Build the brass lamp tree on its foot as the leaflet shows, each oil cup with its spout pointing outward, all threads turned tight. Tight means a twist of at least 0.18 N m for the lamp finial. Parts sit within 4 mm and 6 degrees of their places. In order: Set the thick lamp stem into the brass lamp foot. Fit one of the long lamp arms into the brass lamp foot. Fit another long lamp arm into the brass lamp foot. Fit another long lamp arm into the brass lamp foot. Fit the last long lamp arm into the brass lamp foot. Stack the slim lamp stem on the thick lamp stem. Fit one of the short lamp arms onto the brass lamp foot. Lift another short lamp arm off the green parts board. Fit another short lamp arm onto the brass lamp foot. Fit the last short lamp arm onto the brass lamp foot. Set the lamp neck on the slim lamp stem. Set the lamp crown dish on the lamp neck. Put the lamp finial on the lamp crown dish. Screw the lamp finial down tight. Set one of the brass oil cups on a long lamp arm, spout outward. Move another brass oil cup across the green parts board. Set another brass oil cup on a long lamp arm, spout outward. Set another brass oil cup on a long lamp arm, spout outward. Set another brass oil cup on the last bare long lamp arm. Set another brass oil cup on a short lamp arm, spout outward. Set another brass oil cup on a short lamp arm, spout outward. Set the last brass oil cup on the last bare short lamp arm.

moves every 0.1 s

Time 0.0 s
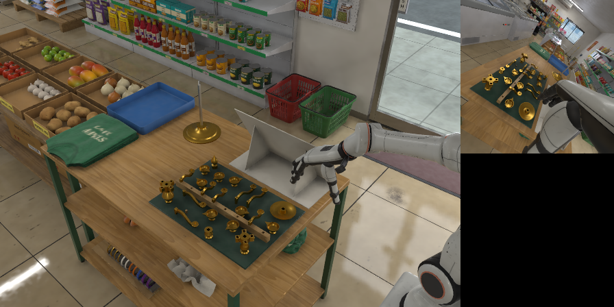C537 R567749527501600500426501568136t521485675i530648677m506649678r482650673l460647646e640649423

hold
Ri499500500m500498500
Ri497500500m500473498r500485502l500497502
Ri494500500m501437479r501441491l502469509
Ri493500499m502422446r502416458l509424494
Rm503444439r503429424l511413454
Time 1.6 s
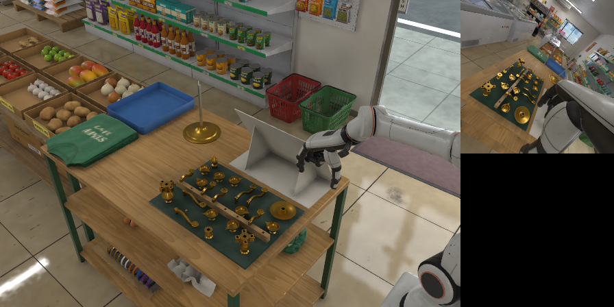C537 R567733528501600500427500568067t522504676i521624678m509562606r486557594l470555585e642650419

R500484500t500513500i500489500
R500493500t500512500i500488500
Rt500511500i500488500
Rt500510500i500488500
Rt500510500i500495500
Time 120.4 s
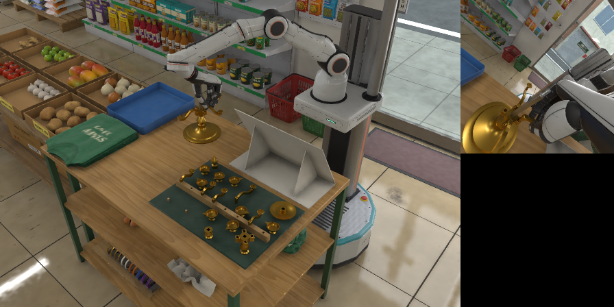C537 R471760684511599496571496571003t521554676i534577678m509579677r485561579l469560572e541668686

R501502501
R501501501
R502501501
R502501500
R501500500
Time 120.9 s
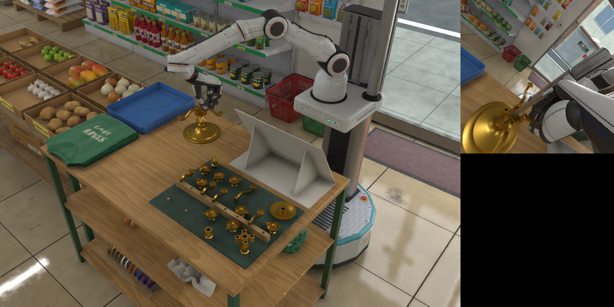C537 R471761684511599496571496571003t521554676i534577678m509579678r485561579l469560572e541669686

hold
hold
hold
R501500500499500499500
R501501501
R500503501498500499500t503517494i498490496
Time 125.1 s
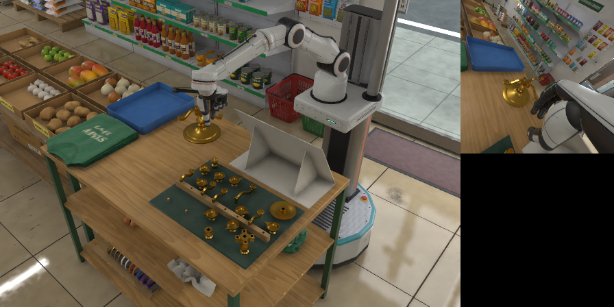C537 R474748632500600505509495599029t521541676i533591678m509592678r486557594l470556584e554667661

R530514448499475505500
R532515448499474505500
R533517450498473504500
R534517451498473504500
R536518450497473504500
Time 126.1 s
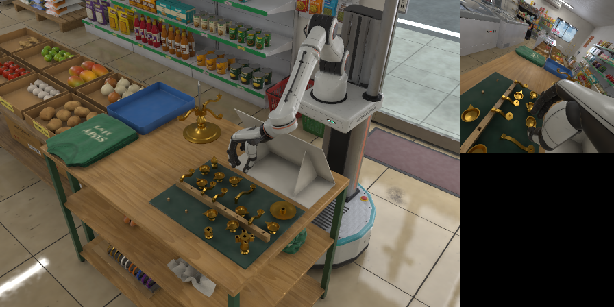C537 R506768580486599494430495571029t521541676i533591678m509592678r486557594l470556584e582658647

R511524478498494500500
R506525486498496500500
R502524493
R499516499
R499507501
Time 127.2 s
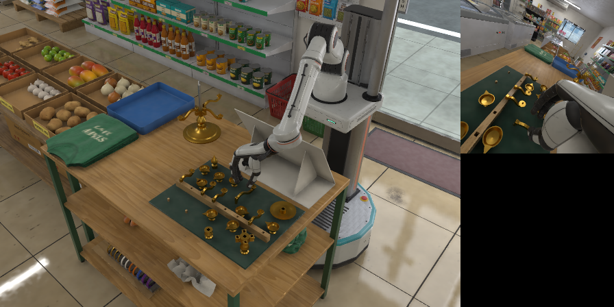C537 R507779574487599491426496567029t521541676i533591678m509592678r486557594l470556584e582664642

R499499502
hold
hold
R499508500t500503500i500497500m500498500
R498518499501500500500t501502500i500499500m500499500
R497524498t501507498i500496499m500497499r500501498l500500498
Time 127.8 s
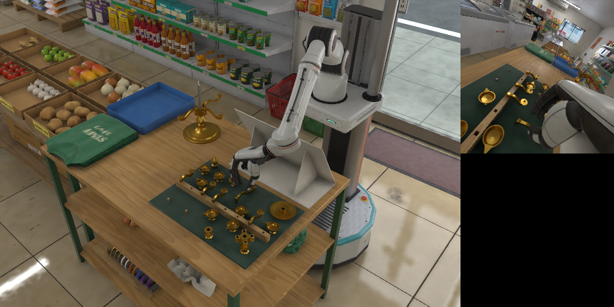C537 R507785573487599492426495567025t521544676i533590678m509591678r486557594l470556584e581667640

R497523498t501500500i500499500m500500501r500501500l500500501
R498518500t500505499i500497499m500497499r500500499l500500499
R499512500t500498501i500499500m500499500r500500501l500500501
R499505500t500502501i500496500m500495500
R500502501t500501501r500500501
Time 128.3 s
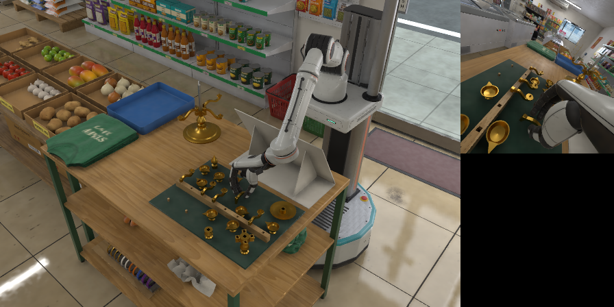C537 R506792572487599492426495567018t522546677i533586678m509587678r486557593l469556584e579673637

Rt500504500i500496500m500496500
Rt500505500i500496500m500495500
Ri500496500m500495500
Rt500504500i500496500m500495500
Rt499504500i500496500m500495500
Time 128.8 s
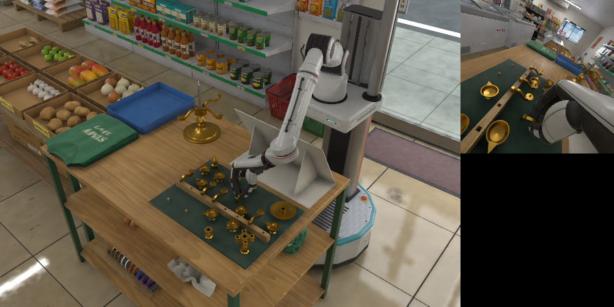C537 R506793572487599492426495567006t522552677i533580678m509580678r486557594l469556584e579673637

Rt499505500i500496500m500495500
Rt500501500i500500499m500499500
Rt501508497i499498499m500497498r500500499l501500499
Rt501514495i499495498m499494496r500500496l501501496
Rt502518493i498492497m499492495
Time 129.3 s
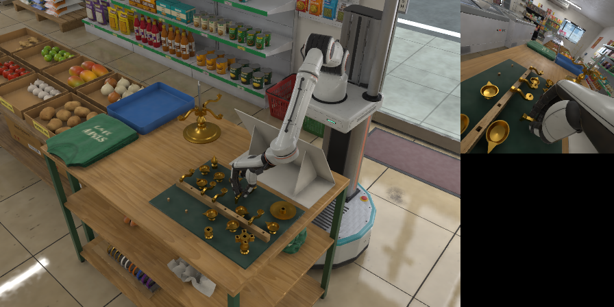C537 R506793572487599492426495567003t522554676i534579678m509579678r486557591l470556582e579673637

R500497501t501516494r500500496l501501496
R500489501t501516494i498491497m500491496r500500496l501501497
R499479502r500500496l501501497
R496472505i499492498r500501496l500501497
R492468510500499499500r500501496l500501497
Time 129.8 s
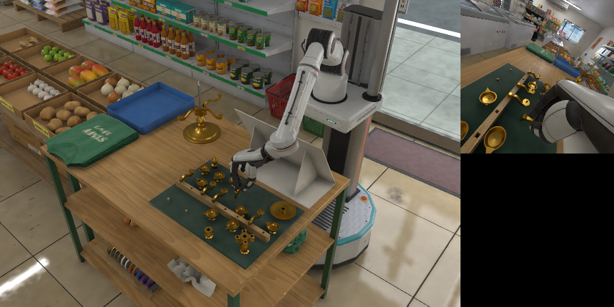C537 R505784574487599492426495567003t522554676i533578678m510578678r486558585l470558577e580669639

R485472517500497499500
R478477524500495499500r500501496l500501497
R469482533501492499500
R463484540501488500500
R459484544501484500500r499502498l500501499
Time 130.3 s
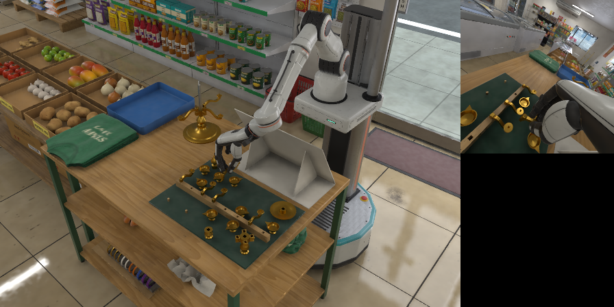C537 R490774590490599491416496554003t522554676i534578678m510578678r486559581l469559573e577657652

R459483545502482499500
R458483545502481499500
R458484544502481500500
R458483545502480501500
R460483544501481501500
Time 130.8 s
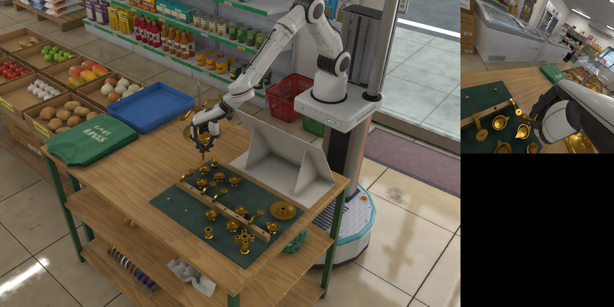C537 R467766613496600493402497519003t522554676i534578678m510578678r486560580l469560573e572647671

R462483542501482501500
R464484539501483501500
R470486534501485501500
R475488530501487501500t502516495i498492497r500501499
R478489528501489501500
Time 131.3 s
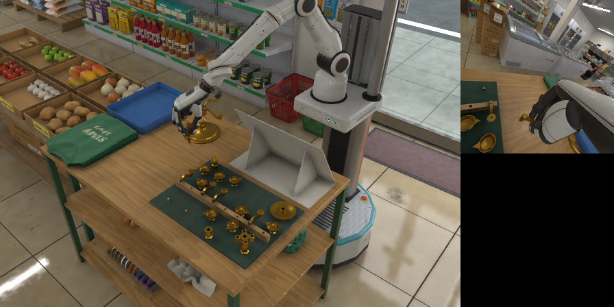C537 R451759632498600494401497490003t522554676i533578678m510578678r486560580l469560573e567645683

R480490527501490501500
R482490527501490501500
R483491527501489501500
R483490527501489501500
R484490529501489501500
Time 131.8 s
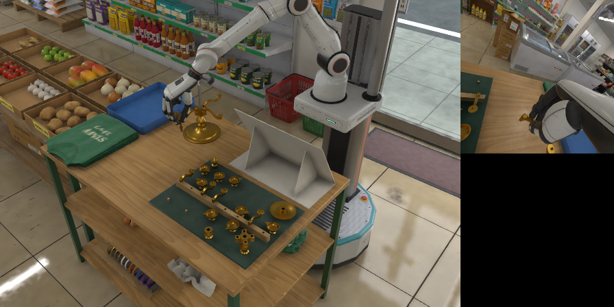C537 R441755647498600496405497470003t522554676i533578678m510578678r486561579l469560573e562646690

R486490529501489501500
R487491531501489501500
R489491534501488501500
R491490536501487501500
R496491535501488501500
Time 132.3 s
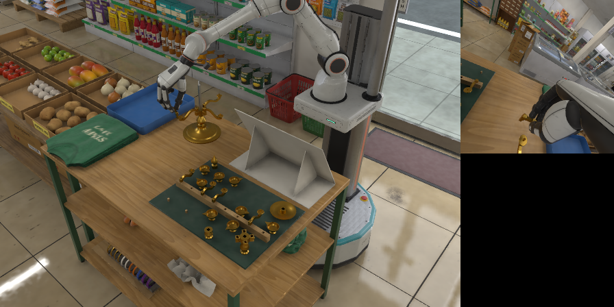C537 R435750665498600498414497450003t522554676i533578678m510578678r486561579l469560573e558648698

R500492534501489501500
R506494533501489500500
R511494534501489500500
R519496536501489501500
R525496539501489501500
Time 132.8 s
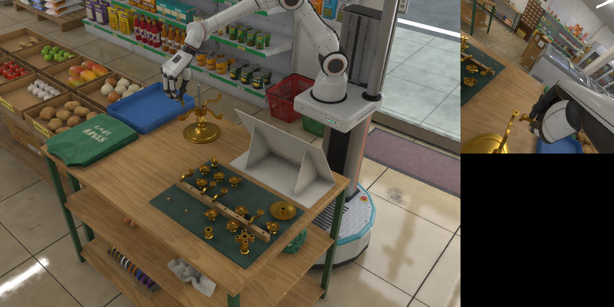C537 R440748684496600499426496433003t522554676i533578678m510578678r486561579l469560573e559646707

R528499540501490500500
R527503538501492499500
R521511530501495499500
R515517522501497499500
R510521512
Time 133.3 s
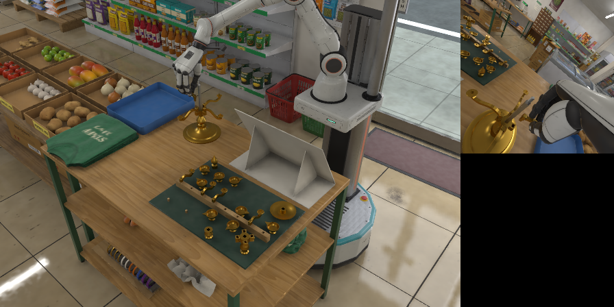C537 R451753701495600499434496425003t522554676i533578678m510578678r486561579l469560573e564644714

R505519505t503516495m498491496
R502511501
R502504500
hold
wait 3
R502498499
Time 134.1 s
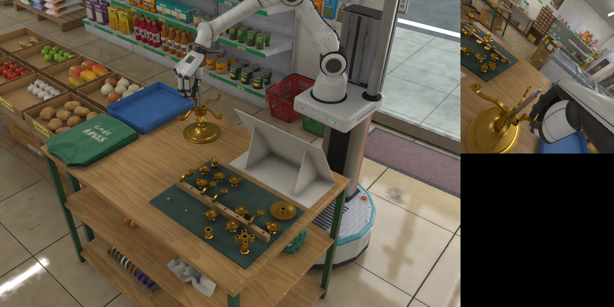C537 R452758701496600500434497425003t522554676i533578678m508578678r486561579l469560573e562645714

R502498498
hold
hold
hold
R502502501
R503505501500501501500
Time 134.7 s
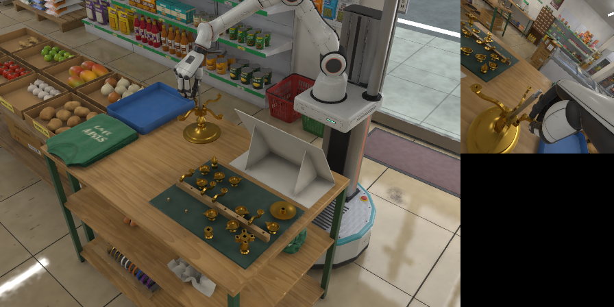C537 R452758701496600500434497425003t522554676i533578678m508578678r486561579l469560573e562645714

R503505501
R502502500
R501502500
R501502500
R501502500
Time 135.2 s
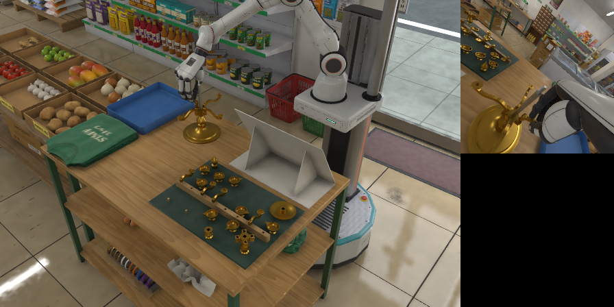C537 R452761701496600500433497426003t522554676i533578678m508578678r486561579l469560573e562645714

R501501500
R501501500
R502501500
hold
hold
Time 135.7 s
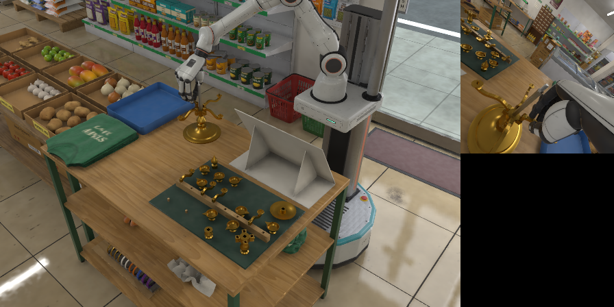C537 R452762701496600500433497426003t522554676i533578678m508577678r486561579l469560573e561645715

hold
R501499499501500501500
R501500499
R502501499502499501500
R502503499
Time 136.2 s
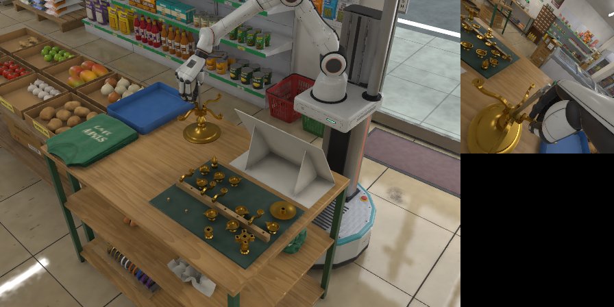C537 R452763701495600502434498425003t522554676i533578678m508577678r486561579l469560573e561645714

R502503499501500502500
R502503499501500502500
R502502499500500501500
R500502501498500498500t501516495m500493497
R499502502497500497500
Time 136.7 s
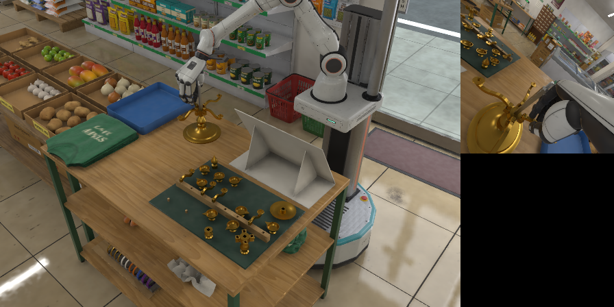C537 R452765701495600500434497425003t522554676i533578678m508578678r486561579l469560573e561646714

R500501501498500498500
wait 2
Rt501512497i499494498m500494497
Rt500504499i500498499m500498499
Rt500499500i500501500m500501500
Rt500499500i500501500m500501500
Rt500498500i500502500m500502500
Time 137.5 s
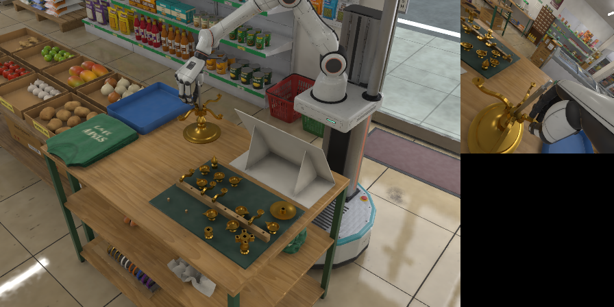C537 R452765701496600499434497425006t521552677i533580678m509579678r486561579l469560573e560647715

Rt500498500i500502500m500502500
Rt500494500i500506500m500507500r500499502l500499502
Ri500507500m500507500r500496504l500500504
Rr500497509l500498505
Rr500499506l501497508
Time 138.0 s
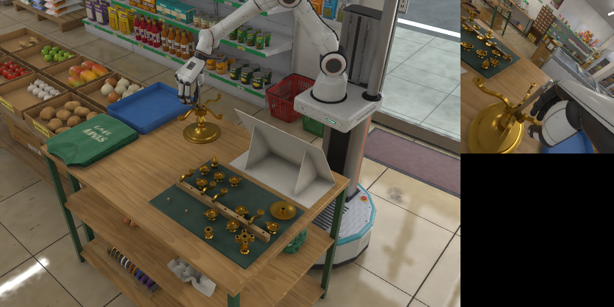C537 R452765701496600499434497425020t521546677i533587678m509587678r486557586l468558577e560647715

Rr500500504l502496505
Rr500500503l501499503
R501497500r500500503l501500503
R500489501r500500503
R500479501r500500503
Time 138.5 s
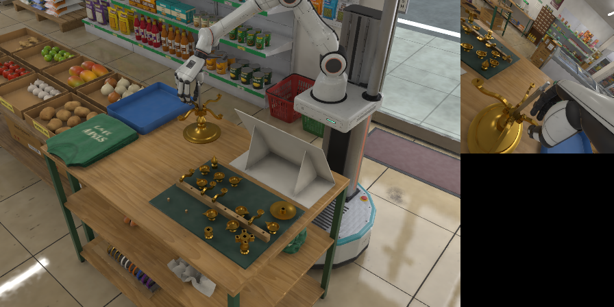C537 R452762701496600499434497425020t521546677i533587678m509587678r486557591l470556584e560646715

R500476501r500500503l500499501
R500480501
R500488501
hold
hold
hold
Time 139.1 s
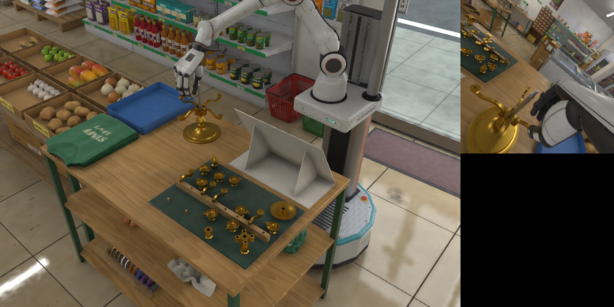C537 R451756702496600499434497425020t521546677i533587678m509587678r486557594l469555584e563644715

hold
Rt500493501i500509502m500496496
Rt500475503i498528504m498480479
Rt500457502i496546502m499472452
Rt501453499i492544498m500481440
Rt501467497i493530496m502494456
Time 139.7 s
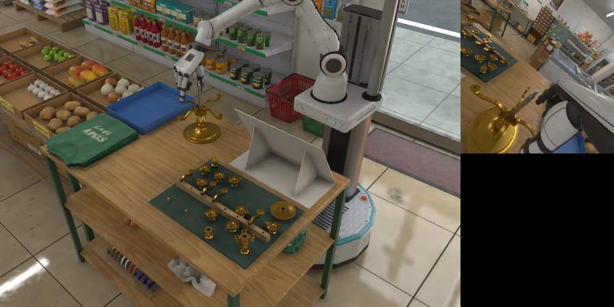C537 R451756702496600499434497425079t521498679i528638680m508559620r486557594l469555584e563644715

Rt500479495i492516495m501501479
Rm501500493
Rm500502495
Rt500498500
Rm500501498
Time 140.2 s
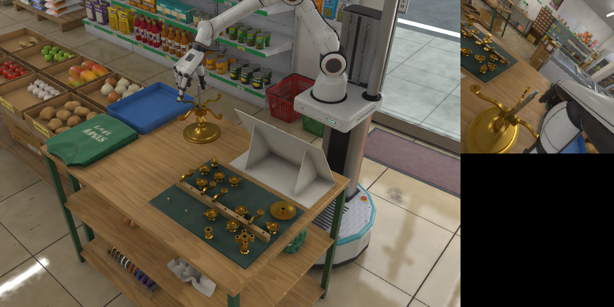C537 R451756702496600499434497425097t521484675i521644678m509562606r486557594l469555584e563644715

hold
hold
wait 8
R503491493
R505484484t500507501i500499500
R510483469500500499500t500513501i500493500
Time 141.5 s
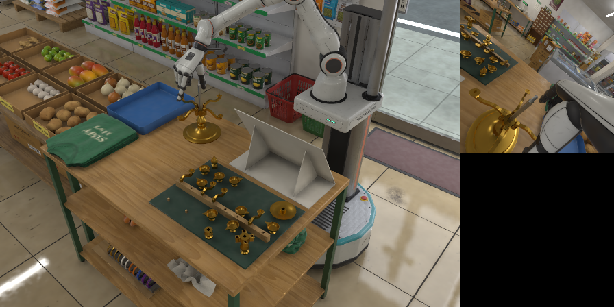C537 R452752699496600499434497425095t521486676i521642678m509562606r486557594l469555584e565643713

R514488455t500516501i500491500
R516492446499500499500t500513500i500491499
R517494442t500513500i500491499
R517494439498500498500t500513500i500489500
R517494440497500497500t500513500i500488500
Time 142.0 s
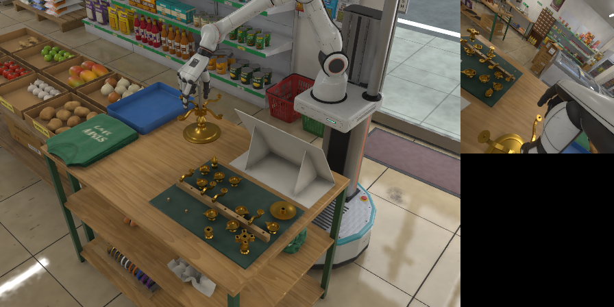C537 R460748670499600498433498426064t521509677i522626678m509562606r486557594l469555584e572639704

R517495441497500497500t500512500i500487500
R517495442497500498500t500510500i500488500
R518494440497499498500t500509500i500488500
R517495441497499498500t500509500i500489500
R516497440496500497500t500508500i500495500
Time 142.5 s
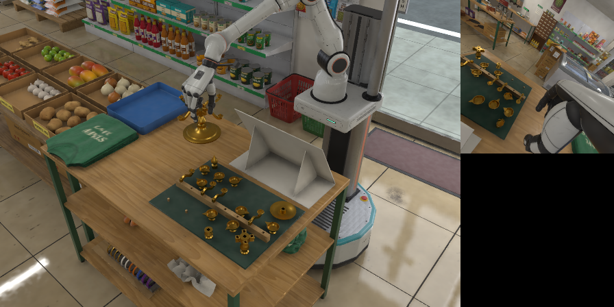C537 R469746637504600494433498425038t521525677i522607678m509562606r486557594l469555584e574638695

R517499441496500497500t500502500i500496500
R517500442496500498500t500502500
R517500441496500498500t500502499i500495499m500500499r500500499
R516501441497500498500t500501500i500499500m500501500r500500501
R516503441497500498500t500504500i500496500m500500499r500500499
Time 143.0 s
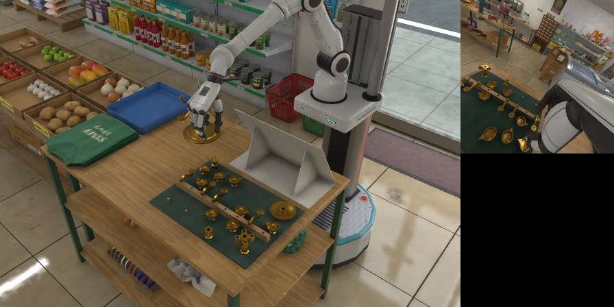C537 R477747604509599490433498426030t521530676i522602678m509562605r486557593l469555584e573641684

R516504442496500497500t501508499i501492499m500500496r500501496l501501497
R516504443496500498500t500499500i500501500m500500501r500500501l501500500
R516505443496500498500r500500502
R517507442496501498500t499495501
R516509442496501498500
